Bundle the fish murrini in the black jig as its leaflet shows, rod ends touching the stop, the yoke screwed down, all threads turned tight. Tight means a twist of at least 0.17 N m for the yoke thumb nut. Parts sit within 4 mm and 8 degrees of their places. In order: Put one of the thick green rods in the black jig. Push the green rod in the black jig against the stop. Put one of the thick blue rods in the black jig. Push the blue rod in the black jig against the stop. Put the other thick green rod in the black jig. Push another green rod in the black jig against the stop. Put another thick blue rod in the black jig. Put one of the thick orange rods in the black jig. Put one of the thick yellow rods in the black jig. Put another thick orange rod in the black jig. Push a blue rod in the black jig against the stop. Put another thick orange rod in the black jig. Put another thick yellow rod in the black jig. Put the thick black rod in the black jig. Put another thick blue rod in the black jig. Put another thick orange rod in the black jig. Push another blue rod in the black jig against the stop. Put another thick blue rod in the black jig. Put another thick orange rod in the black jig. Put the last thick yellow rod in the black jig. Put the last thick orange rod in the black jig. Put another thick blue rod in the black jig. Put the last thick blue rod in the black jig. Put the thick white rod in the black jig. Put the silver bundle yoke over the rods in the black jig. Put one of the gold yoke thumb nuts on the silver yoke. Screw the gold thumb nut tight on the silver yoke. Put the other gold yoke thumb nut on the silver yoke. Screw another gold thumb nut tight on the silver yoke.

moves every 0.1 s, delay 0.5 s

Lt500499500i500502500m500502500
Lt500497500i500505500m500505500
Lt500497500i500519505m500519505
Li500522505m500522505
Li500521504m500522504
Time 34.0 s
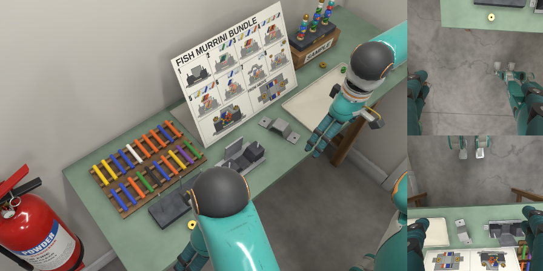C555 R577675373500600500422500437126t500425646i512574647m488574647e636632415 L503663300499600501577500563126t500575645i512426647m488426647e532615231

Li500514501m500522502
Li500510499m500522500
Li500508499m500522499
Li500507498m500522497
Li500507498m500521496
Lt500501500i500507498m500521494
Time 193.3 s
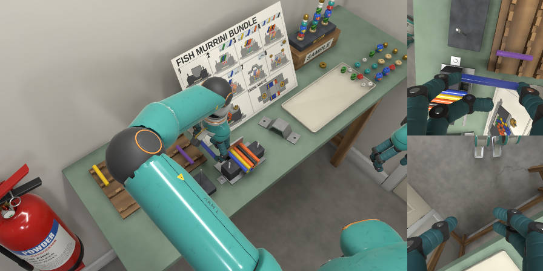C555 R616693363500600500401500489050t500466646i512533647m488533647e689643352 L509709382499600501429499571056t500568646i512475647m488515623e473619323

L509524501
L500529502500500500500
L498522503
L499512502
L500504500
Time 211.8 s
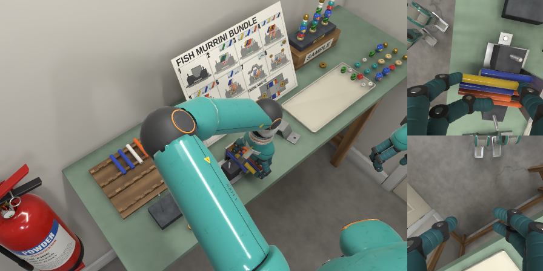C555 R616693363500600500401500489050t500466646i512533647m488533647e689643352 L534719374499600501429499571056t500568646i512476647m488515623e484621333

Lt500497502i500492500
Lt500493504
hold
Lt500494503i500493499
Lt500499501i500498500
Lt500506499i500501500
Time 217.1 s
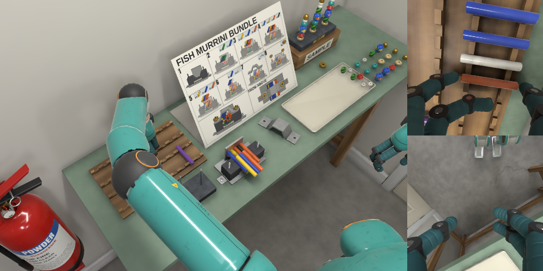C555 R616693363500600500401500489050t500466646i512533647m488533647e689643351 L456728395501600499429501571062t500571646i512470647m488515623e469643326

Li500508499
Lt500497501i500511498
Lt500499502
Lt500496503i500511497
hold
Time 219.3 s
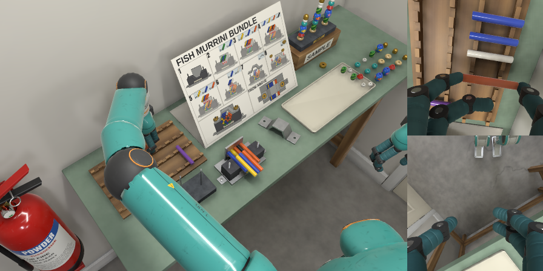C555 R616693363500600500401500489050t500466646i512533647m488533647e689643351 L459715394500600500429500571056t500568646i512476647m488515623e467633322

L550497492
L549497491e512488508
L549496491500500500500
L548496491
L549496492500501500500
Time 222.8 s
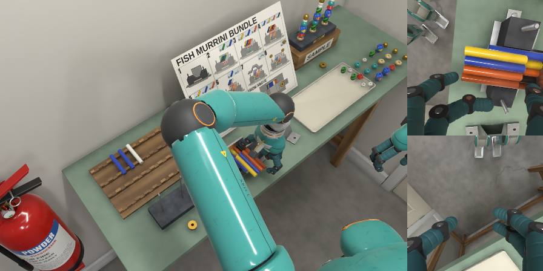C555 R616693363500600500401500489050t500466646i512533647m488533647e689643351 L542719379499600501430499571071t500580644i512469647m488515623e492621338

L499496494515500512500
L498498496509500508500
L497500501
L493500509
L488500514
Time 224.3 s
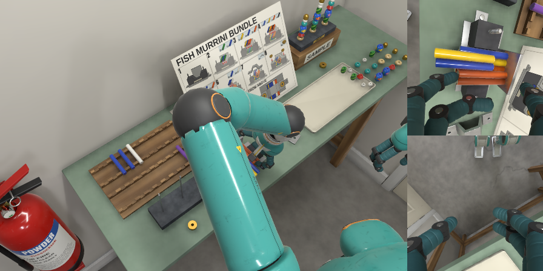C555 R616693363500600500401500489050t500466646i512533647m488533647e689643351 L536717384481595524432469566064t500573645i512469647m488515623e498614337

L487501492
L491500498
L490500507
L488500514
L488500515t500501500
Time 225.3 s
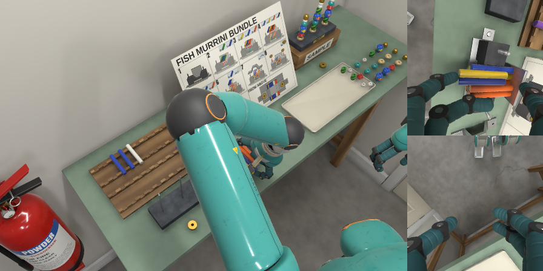C555 R616693363500600500401500489050t500466646i512533647m488533647e689643351 L533717378481595524432469567063t500572645i512469647m488515623e494612335

L506500494
Lt500499500
hold
L500500500
L501500500501500501500
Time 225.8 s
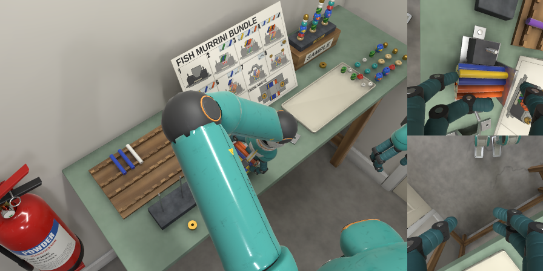C555 R616693363500600500401500489050t500466646i512533647m488533647e689643351 L531717379481595524432469566064t500573645i512469647m488515623e494612335

L503503501505500504500
L505506502509500507500
L506507503511500509500t500501500
L507507503512500510500e519513514
L507508502511500509500e514521515
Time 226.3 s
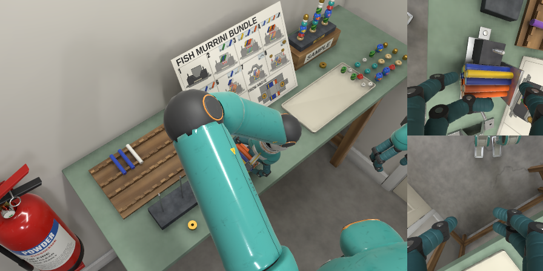C555 R616693363500600500401500489050t500466646i512533647m488533647e689643351 L533717378480595525432468566063t500572645i512469647m488515623e495612335

L506508503510500508500e512522513
L501505505507500505500e506514508
L497500506e500504501
L496501504
hold
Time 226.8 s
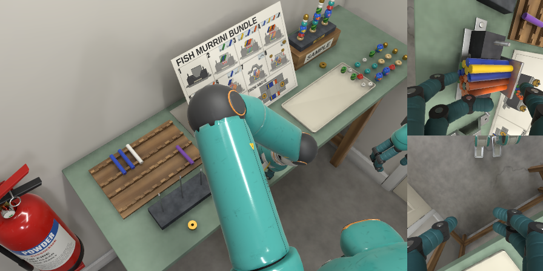C555 R616693363500600500401500489050t500466646i512533647m488533647e689643352 L536720380466584542439446558064t500573645i512469647m488515623e504617342

L502501496t500499500
L506501491i500502499m500500501
L505501493m500499502
Li500500499m500499501
Li500499500
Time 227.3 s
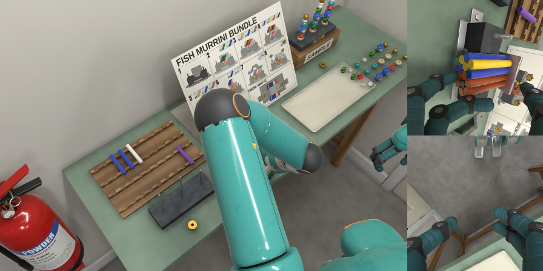C555 R616693363500600500401500489050t500466646i512533647m488533647e689643351 L536721382463580548441440554064t500573645i512468647m488516622e506621343

Lm500500499
L500498500
L500488500
L499477500t500501500
L494468502499500499500e488476485
L485467504497500498500t500500501e479475480
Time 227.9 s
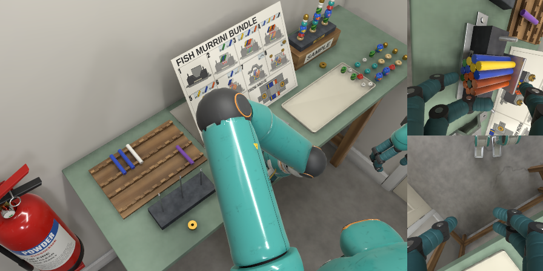C555 R616693363500600500401500489050t500466646i512533647m488533647e689643351 L537722379463580548441440554063t500572645i512469646m488515623e507621344

L471479509495500496500t500499500e466484477
L458494514493500494500t500499500
L451501516492500493500
L450504516492500493500
L450504515492500494500e470508481
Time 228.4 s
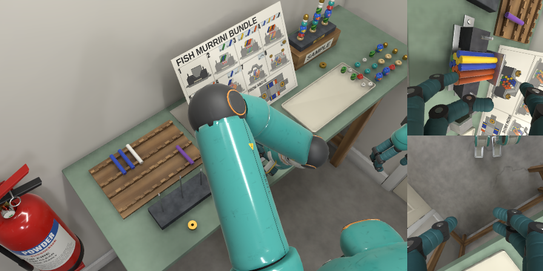C555 R617693363500600500401500489050t500466646i512533647m488533647e689643351 L534709381464581546440442555064t500573645i512469646m488515623e501611337

L450504514492500494500e475508483
L451504511492500493500e477511484
L448504507492500493500e478512484
L449503503492501493500
L449505498492501494500
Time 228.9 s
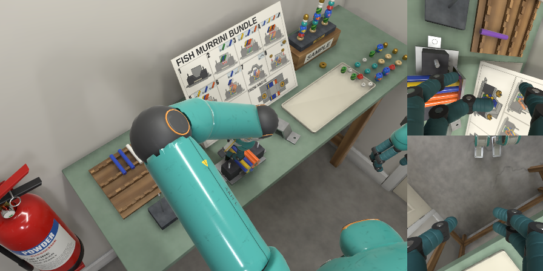C555 R616693363500600500401500489050t500466646i512533647m488533647e689643351 L508708389474591533434458563063t500572645i512469646m488515623e479613325

L450503495493501494500
L450504491492500494500
L449504490492500494500
L450505490492501494500
L453509491493501494500
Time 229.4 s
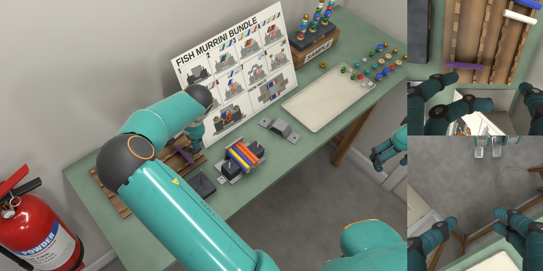C555 R616693363500600500401500489050t500466646i512533647m488533647e689643351 L480711392486597519430477568063t500572645i512469646m488515623e467620317

L459514492494500495500
L473520495496500497500
L487523498
L496515499
L499505500500500500500
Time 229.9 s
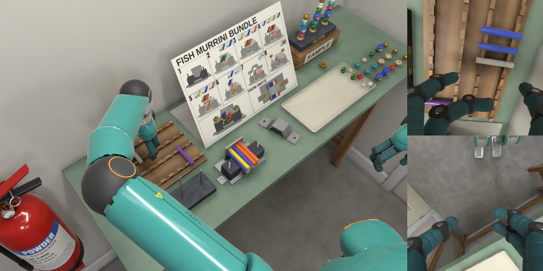C555 R616693363500600500401500489050t500466646i512533647m488533647e689643351 L453714387498600503429496570063t500572645i512469646m488515623e462630314

hold
hold
L500506500
L501511500
L501513500
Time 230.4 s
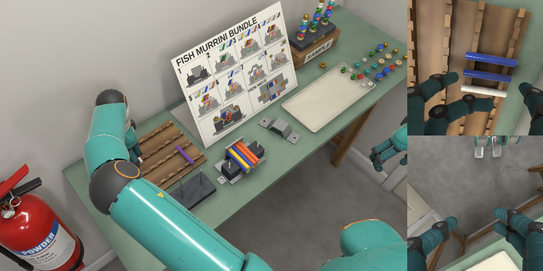C555 R616693363500600500401500489050t500466646i512533647m488533647e689643351 L445722385501600499429501570063t500572645i512469646m488515623e462637317

L500512500
L500507500
hold
L500500500
hold
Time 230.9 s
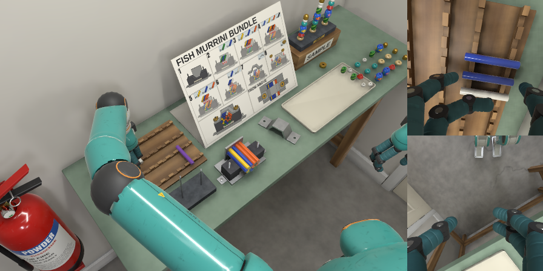C555 R616693363500600500401500489050t500466646i512533647m488533647e689643351 L445726385501600499429501570063t500572645i512469646m488515623e462639318

Lt500498499i500506500
hold
Lt500498500
Lt500496500
Lt500495501
Li500502501
Lt500495501i500504501
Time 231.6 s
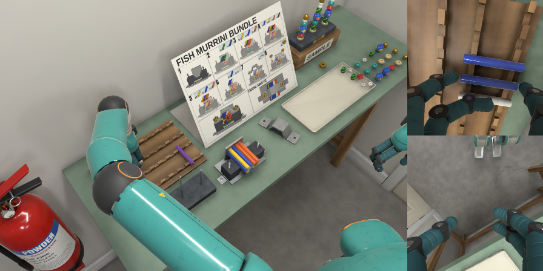C555 R616693363500600500401500489050t500466646i512533647m488533647e689643351 L445728385501600499429501570060t500571645i512472646m488515623e463640318

Li500506501
Li500507499
Lt500494501i500509498
Lt500490501i500507498
hold
hold
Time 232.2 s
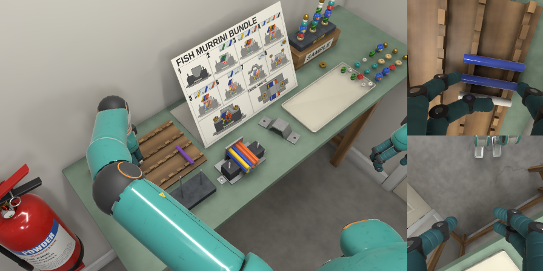C555 R616693363500600500401500489050t500466646i512533647m488533647e689643351 L445728385501600499429501570055t500567645i512474648m488515623e463640318

L501489500e501490499
L504478500
L514470499
L526468497
L537473497
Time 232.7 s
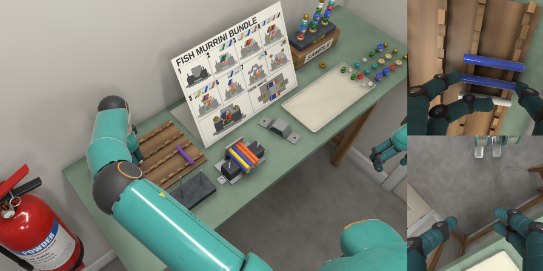C555 R616693363500600500401500489050t500466646i512533647m488533647e689643351 L445728385501600499429501570054t500565645i512473648m488515623e463640318

L544481497
L547484497
L548484496500500500500
L548485496e508483501
L548486496500500500500
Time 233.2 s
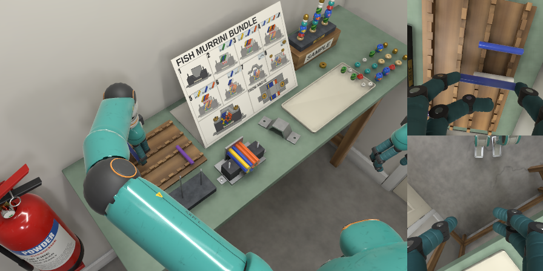C555 R616693363500600500401500489050t500466646i512533647m488533647e689643352 L456713384500600500429500570053t500564645i512472648m488515623e462628314

L549489497
L549495496
L550498496500500500500
L550501496500500501500
L550505496
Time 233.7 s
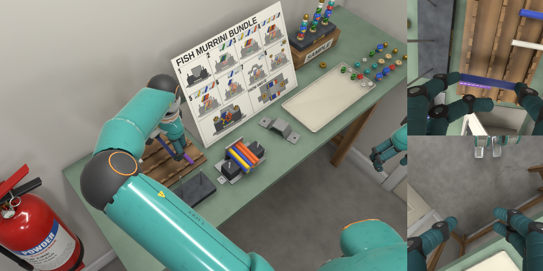C555 R616693363500600500401500489050t500466646i512533647m488533647e689643351 L483704382500600501429499570053t500564645i512472648m488515623e465619313

L549507497e522492519
L549508496501500500500e524494520
L549509496e525497521
L543512497
L536518497
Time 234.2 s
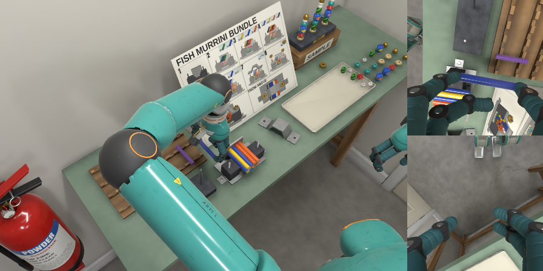C555 R616693363500600500401500489050t500466646i512533647m488533647e689643351 L510704379499600501429499570053t500564645i512472648m488515623e473616321

L522519500500500500500
L508519501
L501512501
hold
hold
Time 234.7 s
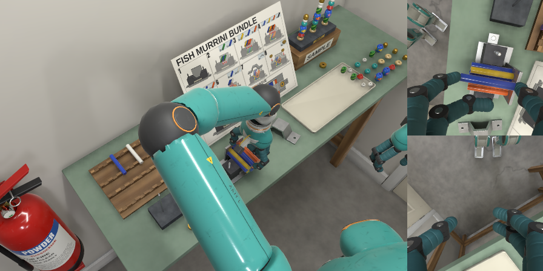C555 R617693363500600500401500489050t500466646i512533647m488533647e689643352 L535711377499600502429498570053t500564645i512472648m488515623e487615332

hold
Lt500502501i500498500
Lt500495503i500496500
Lt500493504i500495500
hold
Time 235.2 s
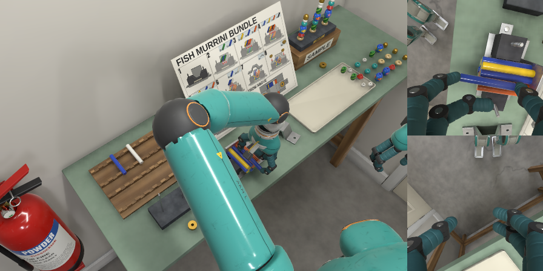C555 R616693363500600500401500489050t500466646i512533647m488533647e689643352 L537716377499600501429498570053t500564645i512472648m488515623e489617335

Li500499500
Lt500501501i500504500
Lt500507499i500508500
Lt500512496i500509500
Lt500515494i500509499
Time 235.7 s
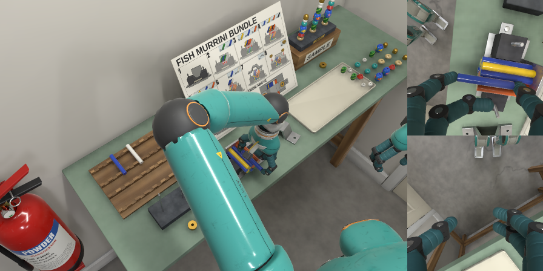C555 R616693363500600500401500489050t500466646i512533647m488533647e689643352 L537716377499600501429498570054t500562648i512467648m488515623e489617335

Lt500515494i500507499
Lt500506498i500499500
Lt500501501i500495500
L499498501t500498502i500494500
L500489500t500496503
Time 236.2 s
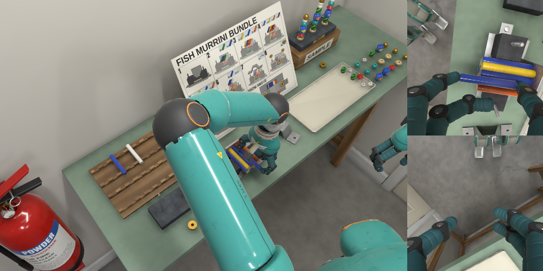C555 R616693363500600500401500489050t500466646i512533647m488533647e689643352 L537716377499600501429498570061t500572645i512474648m488515623e489617335

L498480500t500499501
L485481503i500499500
L470489507t500499499i500499499
L458497511t500498500i500499499
L453503513
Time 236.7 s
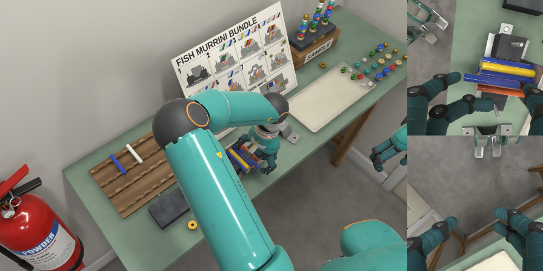C555 R616693363500600500401500489050t500466646i512533647m488533647e689643352 L537714377499600501429498570065t500576645i512471647m488515623e489616334

L452506514499500499500i500499500e483509490
L452506514t500501500i500499500
L452506513t500500499
L451507511t500499500
L451505508t500498500
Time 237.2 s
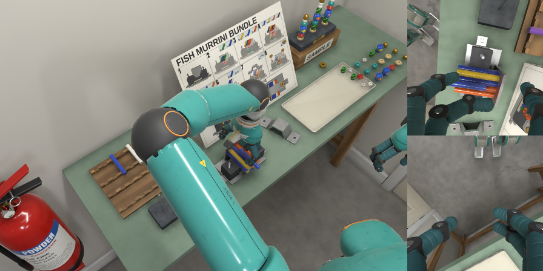C555 R616693363500600500401500489050t500466646i512533647m488533647e689643352 L520709382499600501429498570064t500574645i512470647m488515623e479617328

L451505504500500500500
L451506499
L451506496
L451506493500500500500
L451506490
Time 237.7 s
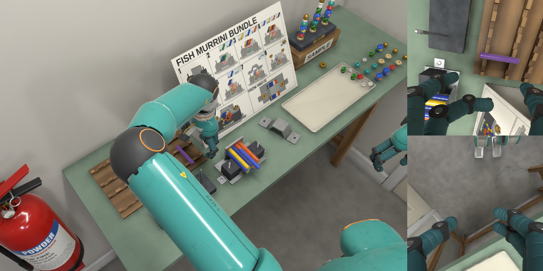C555 R616693363500600500401500489050t500466646i512533647m488533647e689643351 L493713389500600500429499570064t500573645i512469647m488515623e471623323

L452506489e490506489
L451505489e492507491
L452505490500500500500e493510493
L457506490e495510497
L469512493e497512500
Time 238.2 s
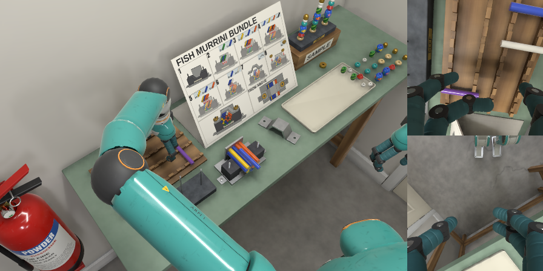C555 R616693363500600500401500489050t500466646i512533647m488533647e689643351 L466716386500600500429500570062t500572645i512469647m488515623e464629316

L481513497
L492509499
L498502500
hold
hold
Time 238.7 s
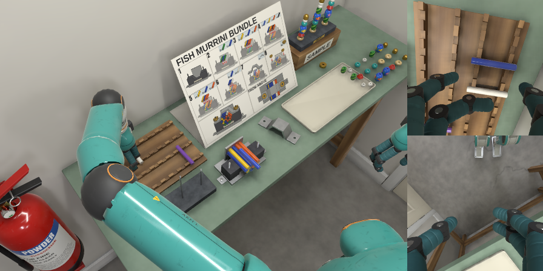C555 R616693363500600500401500489050t500466646i512533647m488533647e689643351 L442720381501600499429501570062t500572645i512469647m488515623e460635314

L501507499
L501512499500501500500
L501514499
L500512500
L500507500
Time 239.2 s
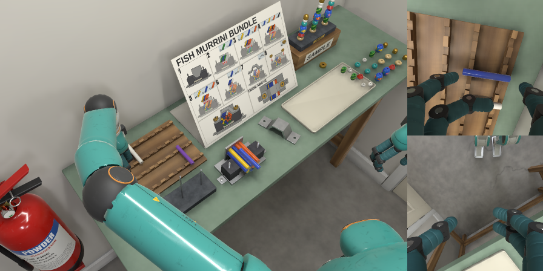C555 R616693363500600500401500489050t500466646i512533647m488533647e689643351 L440722381500600499429501570062t500572645i512469647m488515623e460636314

hold
hold
hold
hold
Lt500496500i500506500
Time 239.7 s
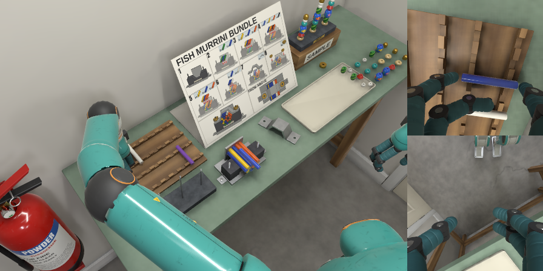C555 R616693363500600500401500489050t500466646i512533647m488533647e689643352 L440728380500600499429501571062t500572645i512469647m488515623e460639315

hold
Lt500496500
Lt500495500
Lt500494500i500504500
Lt500492500i500506500
Li500508499
Lt500495501i500511498
Lt500497502
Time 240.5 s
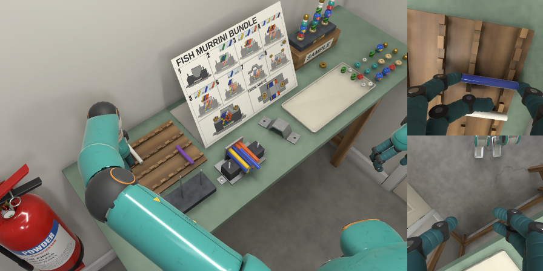C555 R616693363500600500401500489050t500466646i512533647m488533647e689643351 L440728380500600499429501571057t500568645i512473647m488515623e460639315

Lt500494503i500511497
hold
hold
L500490500
L503479500
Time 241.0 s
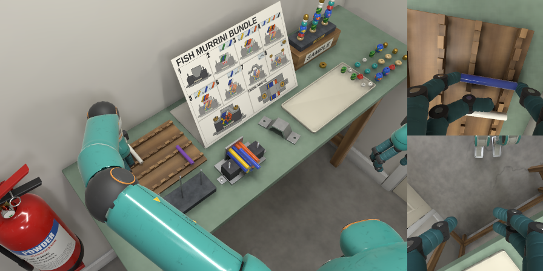C555 R616693363500600500401500489050t500466646i512533647m488533647e689643351 L440728380500600499429501571054t500566644i512473648m488515623e460639315

L515472502
L528474504
L538481504
L545490505
L548494507e508487506
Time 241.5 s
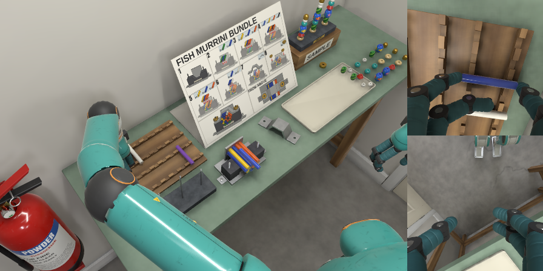C555 R616693363500600500401500489050t500466646i512533647m488533647e689643352 L440727380500600499429501571055t500567646i512475647m488515623e460638314

L549494507500500500500e510487509
L550493506e511488510
L549493506
L548493506500500500500
L547493506
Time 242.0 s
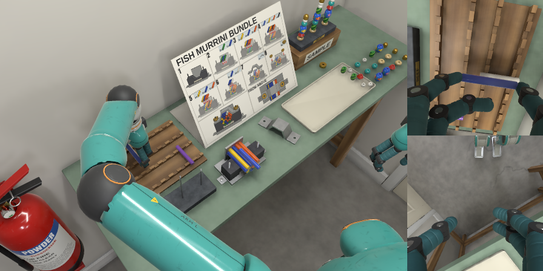C555 R616693363500600500401500489050t500466646i512533647m488533647e689643351 L459715383500600500429500571055t500567646i512475647m488515623e462628313

L549493505
L549493503500500500500
L549493499
L548493493500500500500e518488511
L547493488
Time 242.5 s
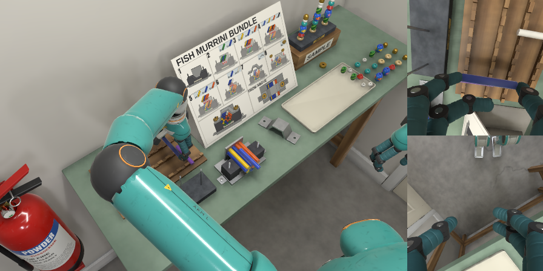C555 R616693363500600500401500489050t500466646i512533647m488533647e689643351 L486711386499600500429499571055t500567646i512475647m488515623e469622319

L547493484
L545496481500500500500
L540499481
L530511486500500500500
L519523493
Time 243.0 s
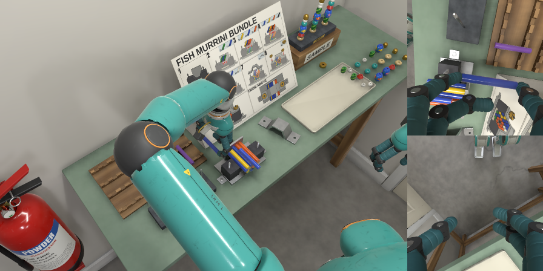C555 R616693363500600500401500489050t500466646i512533647m488533647e689643351 L513707385499600501429499571055t500567646i512475647m488515623e478617326

L508526498500500500500
L501521501
L499512501
hold
hold
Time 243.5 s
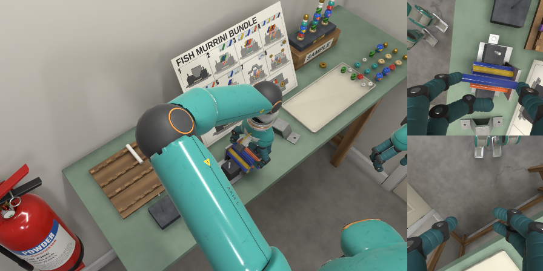C555 R616693363500600500401500489050t500466646i512533647m488533647e689643351 L534709376499600501429498571055t500567646i512475647m488515623e486615331

hold
Lt500498502i500494500
Lt500493504i500492500
Li500492500
Lt500493503i500492500
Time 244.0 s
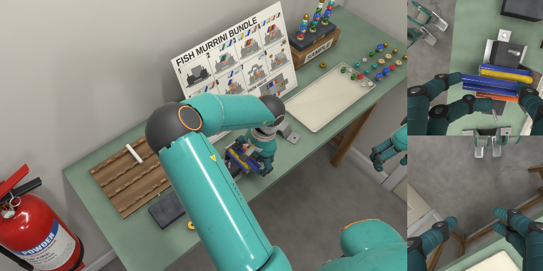C555 R616693363500600500401500489050t500466646i512533647m488533647e689643351 L535716375499600501429498571055t500567646i512475647m488515623e487618333

Lt500498502i500498500
Lt500504500i500502500
Lt500510497i500505500
Lt500515494
Lt500515494
